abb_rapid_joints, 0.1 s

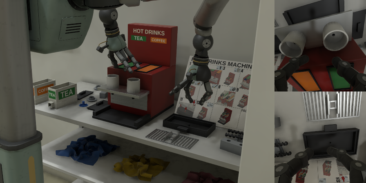R joints 99 48 -125 95 -60 5 43, 524 -320 148, -2 4 -100, -6 100 4, 25, tips 0 -22 145, 23 103 129, 0 21 146, -23 103 129. L joints 111 14 -119 118 -60 -9 87, 479 32 240, 27 -5 -96, 23 97 2, 44, tips 0 32 145, 23 -103 129, 0 -30 147, -23 -100 131. Torso joints 837. Base. Camera -630 -861 576, 77 56 -30, 59 -81 2
T_ROB_R: MoveAbsJ [98.9,47.8,-125.1,95.4,-60.3,5.2,43.1], vmax, fine, tool0;
T_ROB_R: g_MoveTo 25.1;
T_ROB_R: Set_thumb [0.0,-22.2,144.8];
T_ROB_R: Set_index [23.0,102.5,129.2];
T_ROB_R: Set_middle [0.0,20.6,146.5];
T_ROB_R: Set_ring [-23.0,102.5,129.2];
T_ROB_L: MoveAbsJ [110.6,14.1,-119.5,117.7,-59.7,-9.2,86.7], vmax, fine, tool0;
T_ROB_L: g_MoveTo 43.9;
T_ROB_L: Set_thumb [0.0,32.0,145.0];
T_ROB_L: Set_index [23.0,-102.8,128.9];
T_ROB_L: Set_middle [0.0,-29.6,146.6];
T_ROB_L: Set_ring [-23.0,-100.3,131.3];
Set_torso [837.4];
Set_base [0.0,0.0,0.0];

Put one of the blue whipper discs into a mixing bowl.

T_ROB_R: MoveAbsJ [98.9,47.8,-125.1,95.4,-60.2,5.2,43.0], vmax, fine, tool0;
T_ROB_R: g_MoveTo 24.8;
T_ROB_R: Set_thumb [0.0,-22.3,144.9];
T_ROB_R: Set_index [23.0,102.6,129.1];
T_ROB_R: Set_middle [0.0,20.7,146.0];
T_ROB_R: Set_ring [-23.0,102.6,129.1];
T_ROB_L: MoveAbsJ [111.7,24.1,-122.8,120.8,-58.2,-7.8,76.9], vmax, fine, tool0;
T_ROB_L: g_MoveTo 25.3;
T_ROB_L: Set_thumb [0.0,24.5,144.5];
T_ROB_L: Set_index [23.0,-102.8,129.2];
T_ROB_L: Set_middle [0.0,-20.9,146.5];
T_ROB_L: Set_ring [-23.0,-102.4,129.8];
Set_torso [838.4];
Set_base [0.3,0.1,0.0];
